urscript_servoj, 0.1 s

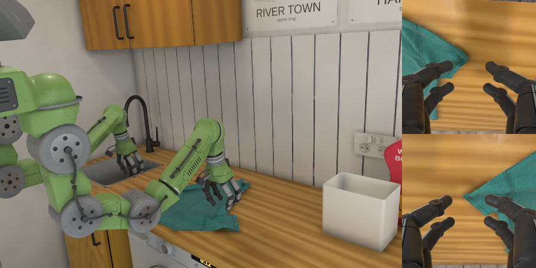R joints 8 3 54 70 110 161 12, 550 -255 1034, 18 0 -98, 0 100 0, 45, tips 19 -31 147, 18 30 147, -18 31 147, -18 -31 147. L joints 6 -9 81 45 53 -137 -44, 550 245 1034, 18 0 -98, 0 100 0, 45, tips 19 30 147, 18 -31 147, -18 -31 147, -18 30 147. Torso joints 765. Base. Camera -258 -978 1567, 68 68 -27, 69 -72 -8
servoj([0.1314, 0.0583, 0.9379, 1.2280, 1.9128, 2.8155, 0.2017]) # right
rq_move(164) # right
set_thumb([0.019, -0.031, 0.147]) # right
set_index([0.018, 0.030, 0.147]) # right
set_middle([-0.018, 0.031, 0.147]) # right
set_ring([-0.018, -0.031, 0.147]) # right
servoj([0.1127, -0.1520, 1.4219, 0.7798, 0.9275, -2.3893, -0.7711]) # left
rq_move(165) # left
set_thumb([0.019, 0.030, 0.147]) # left
set_index([0.018, -0.031, 0.147]) # left
set_middle([-0.018, -0.031, 0.147]) # left
set_ring([-0.018, 0.030, 0.147]) # left
set_torso([0.765])
set_base([0.000, 0.000, 0.0000])

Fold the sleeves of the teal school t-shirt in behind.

servoj([0.1337, 0.0296, 0.9700, 1.2315, 1.9021, 2.8294, 0.1877]) # right
set_index([0.018, 0.031, 0.147]) # right
servoj([0.1133, -0.1809, 1.4450, 0.7950, 0.9347, -2.3994, -0.7647]) # left
rq_move(164) # left
set_thumb([0.019, 0.029, 0.147]) # left
set_index([0.018, -0.030, 0.147]) # left
set_base([0.002, 0.000, 0.0001])
